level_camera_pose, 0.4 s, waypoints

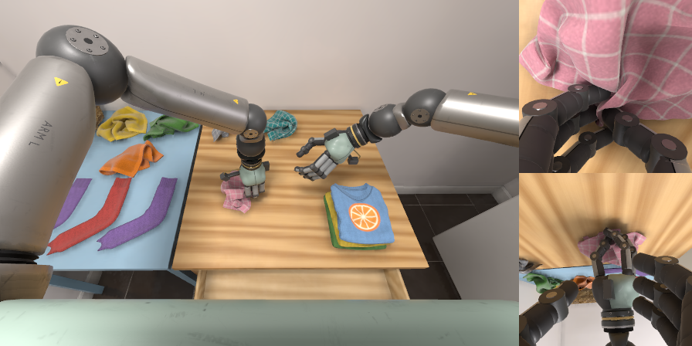R 128 493 388, -74 68 0, -1 0 -100, 50, tips 0 -35 145, 23 33 147, 0 33 146, -23 33 146. L -24 626 376, -1 100 -1, -26 1 96, 1, tips 0 6 145, 23 -5 145, 0 -13 147, -23 3 145. Base. Head 0 54. Camera 1446, 0 82 58, 100 0 0
R532623347426568500499500400050t500500500i500500500m500500500r500500500 L494657344499600499474501596001t500500500i500500500m500500500r500500500 B500500500 E500500

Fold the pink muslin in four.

R532623347426568500499500400051t500499500r500501500 L493645344499600500473500596000t500491496i500501500m500507498
